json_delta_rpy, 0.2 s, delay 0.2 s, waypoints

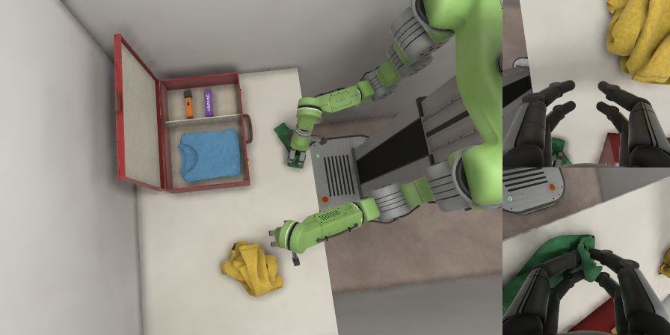R 372 -3 37, 13 42 -90, 27 85 44, 2, tips 19 -9 145, 18 10 145, -18 9 145, -18 -9 144. L 454 282 111, 0 0 -100, 100 9 0, 33, tips 18 25 147, 18 -25 147, -18 -25 147, -18 25 147. Base. Camera 565 253 1257, -2 -19 -98, -99 11 -1

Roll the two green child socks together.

{"right": {"position": {"x": -1.3, "y": -3.0, "z": -2.6}, "grip": 0.00, "thumb": {"thumb_x": 0.0, "thumb_y": -4.0, "thumb_z": 1.1}, "index": {"index_x": 0.0, "index_y": 3.0, "index_z": 0.0}, "middle": {"middle_x": 0.0, "middle_y": 4.0, "middle_z": 1.0}, "ring": {"ring_x": 0.0, "ring_y": -4.0, "ring_z": 1.1}}, "left": {"position": {"x": 0.2, "y": -0.5, "z": -0.5}, "rotation": {"roll": -0.5, "pitch": -0.1, "yaw": 0.5}, "thumb": {"thumb_x": 0.0, "thumb_y": -0.6, "thumb_z": 0.0}, "index": {"index_x": 0.0, "index_y": 0.6, "index_z": -0.1}, "middle": {"middle_x": 0.0, "middle_y": 1.5, "middle_z": -0.1}, "ring": {"ring_x": 0.0, "ring_y": 0.1, "ring_z": 0.0}}, "base": {"forward": 0.3, "left": 0.0, "turn_left": 0.0}}
